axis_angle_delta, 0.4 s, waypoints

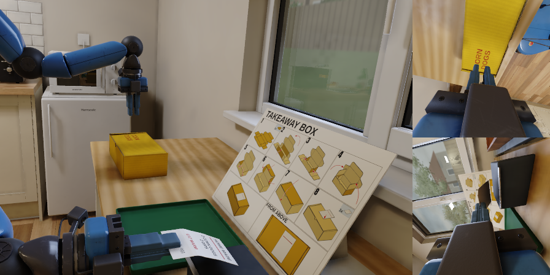R 448 -596 124, 99 -14 -1, -1 0 -100, 0. L 618 136 178, 4 0 -100, -100 6 -4, 13. Base. Camera 259 -1004 417, 49 83 -26, 87 -49 7

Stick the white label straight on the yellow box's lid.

right position: 5.9 13.5 2.0; rotation: 0.03 0.30 0.95 1.1; gripper: 0.0
left position: 0.0 0.1 0.0; rotation: -1.00 0.07 0.03 0.1
base: 0.0 0.0 0.0
